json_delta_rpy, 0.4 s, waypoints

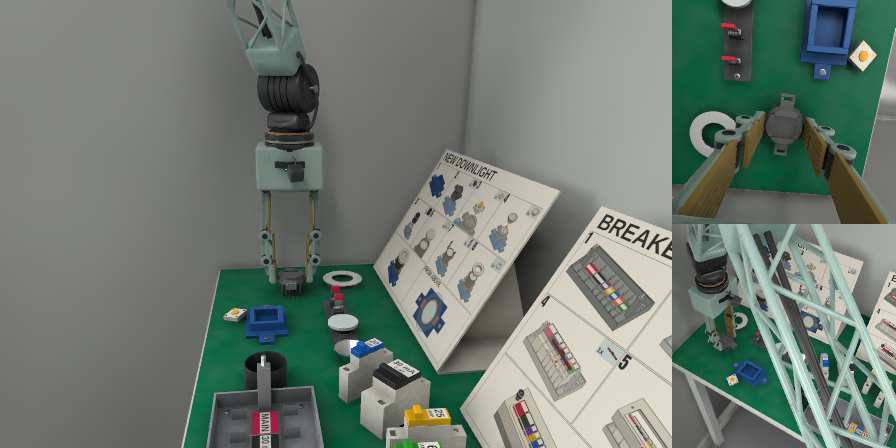R 751 -456 48, 0 0 -100, 6 100 0, 57. Base. Camera -162 -405 399, 95 -14 -27, -15 -99 1

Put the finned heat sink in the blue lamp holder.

{"arm": {"position": {"x": -26.7, "y": 9.4, "z": 28.9}, "rotation": {"roll": 1.7, "pitch": 1.9, "yaw": 0.7}, "grip": 0.31}, "base": {"forward": -0.1, "left": 0.0, "turn_left": 0.0}}
